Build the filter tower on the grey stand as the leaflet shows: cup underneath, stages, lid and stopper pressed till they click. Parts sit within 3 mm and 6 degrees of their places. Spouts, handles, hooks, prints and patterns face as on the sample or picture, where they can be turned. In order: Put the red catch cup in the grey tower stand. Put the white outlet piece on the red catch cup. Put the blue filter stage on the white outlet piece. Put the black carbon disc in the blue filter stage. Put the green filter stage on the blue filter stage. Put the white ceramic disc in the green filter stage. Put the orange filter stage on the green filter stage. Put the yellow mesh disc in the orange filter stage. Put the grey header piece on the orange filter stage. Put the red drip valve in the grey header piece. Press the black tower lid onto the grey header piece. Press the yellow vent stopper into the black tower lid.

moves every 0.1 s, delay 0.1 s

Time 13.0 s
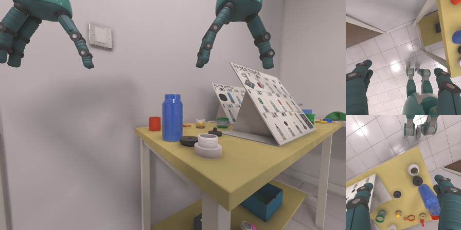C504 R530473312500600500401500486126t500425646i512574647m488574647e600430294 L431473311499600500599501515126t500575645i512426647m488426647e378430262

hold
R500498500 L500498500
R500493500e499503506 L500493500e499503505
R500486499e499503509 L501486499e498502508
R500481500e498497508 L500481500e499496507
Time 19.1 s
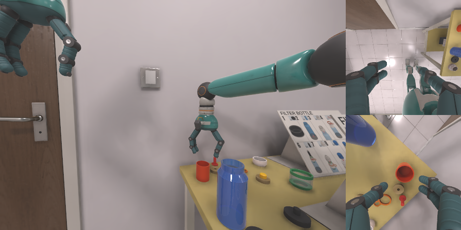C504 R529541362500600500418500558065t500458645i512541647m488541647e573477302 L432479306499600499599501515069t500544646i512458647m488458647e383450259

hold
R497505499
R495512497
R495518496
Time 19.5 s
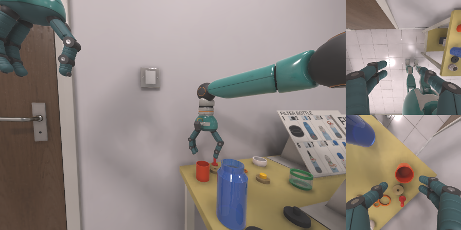C504 R528543361500600500418500558065t500458645i512541647m488541647e572478302 L432479306499600499599501515069t500544646i512458647m488458647e383450259

R496521497
R497519498 L500500500
R499514499
R500507500
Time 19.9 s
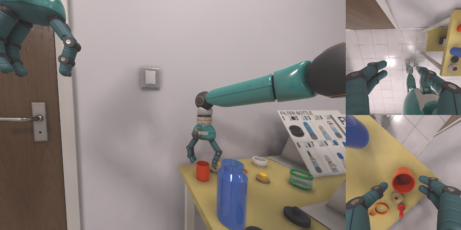C504 R527551361500600500418500558065t500458645i512541647m488541647e572482302 L432479306499600499599501515069t500544646i512458647m488458647e383450259

R500502500
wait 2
Rt500504500i500496500m500496500
Rt500505500i500495500m500495500
Rt500505500
Rt500505500i500495500m500495500
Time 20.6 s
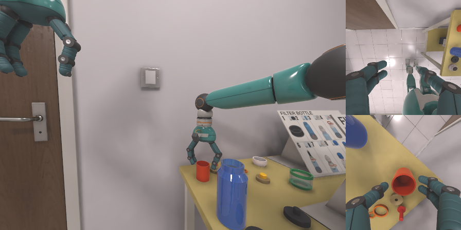C504 R527552361500600500418500558059t500461645i512537647m488537647e571482302 L432479306499600499599501515069t500544646i512458647m488458647e383450259

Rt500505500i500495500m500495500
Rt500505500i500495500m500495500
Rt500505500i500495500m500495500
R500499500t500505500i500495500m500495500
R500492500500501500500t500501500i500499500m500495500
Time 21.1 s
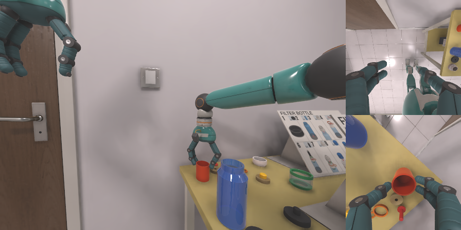C504 R527552361500600500418500558047t500467646i512532647m488531647e571482302 L432479306499600499599501515069t500544646i512458647m488458647e383450259

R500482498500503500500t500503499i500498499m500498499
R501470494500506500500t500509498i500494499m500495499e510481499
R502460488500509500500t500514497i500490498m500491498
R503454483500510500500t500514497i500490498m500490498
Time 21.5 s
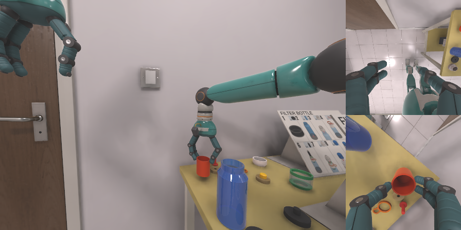C504 R527542359500600501422500563045t500468645i512531647m488530647e576475301 L432479306499600499599501515069t500544646i512458647m488458647e383450259

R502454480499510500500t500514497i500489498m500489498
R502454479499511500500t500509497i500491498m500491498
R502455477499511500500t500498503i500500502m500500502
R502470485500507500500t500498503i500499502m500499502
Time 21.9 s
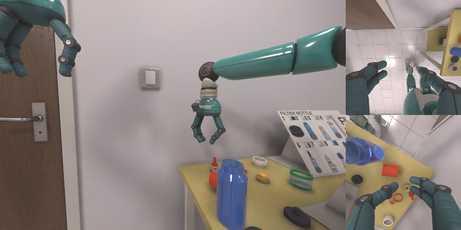C504 R528521350500600500434500575018t500484642i512519644m488519644e584466299 L432479306499600499599501515069t500544646i512458647m488458647e383450259

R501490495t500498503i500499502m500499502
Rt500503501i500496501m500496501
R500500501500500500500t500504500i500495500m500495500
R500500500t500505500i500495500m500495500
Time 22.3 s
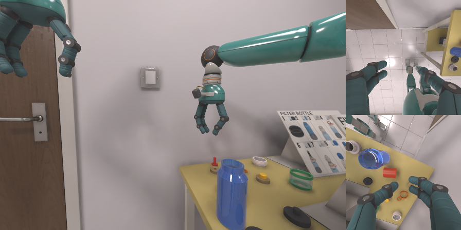C504 R529516347500600501437499578019t500482645i512518647m488518647e585464298 L432479306499600499599501515069t500544646i512458647m488458647e383450259

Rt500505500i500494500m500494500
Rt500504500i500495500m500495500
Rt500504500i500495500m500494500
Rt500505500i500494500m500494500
